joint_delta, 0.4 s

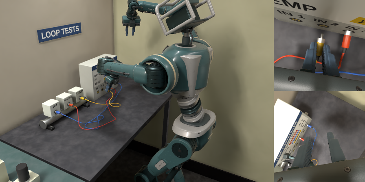R joints 134 26 -109 80 -76 98 -93, 525 -186 1232, 32 -25 -91, -64 -76 -1, 30. L joints 86 2 -107 66 -111 67 -99, 585 -19 862, 40 6 -91, 14 -99 0, 12. Torso joints 390. Base. Camera -452 1035 1524, 54 -73 -42, -80 -60 2

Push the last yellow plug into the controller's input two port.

L497496503474506494477488 B500500500
